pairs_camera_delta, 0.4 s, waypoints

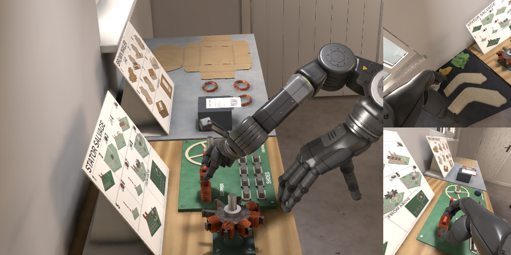R 40 118 1625, -43 79 43, 3 -47 88, 29, tips 15 25 124, 23 70 125, 6 70 125, -10 42 56, -22 41 51. L 214 114 1028, 6 89 45, 100 -6 -1, 96, tips 15 12 123, 21 -106 124, 4 -106 125, -13 -107 122, -28 -104 102. Base. Camera 939, -5 -89 -45

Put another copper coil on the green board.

R: position x=+1 y=+18 z=+10 rotation rx=-0.1 ry=+0.0 rz=+0.1 grip=+1 thumb thumb_x=+0 thumb_y=-1 thumb_z=+0 index index_x=+0 index_y=+1 index_z=+0 middle middle_x=+0 middle_y=+1 middle_z=+0 ring ring_x=+0 ring_y=+0 ring_z=+0 little little_x=+1 little_y=-1 little_z=+0 | L: position x=+0 y=+0 z=+0 | base forward=+0 left=+0 turn_left=+0.0
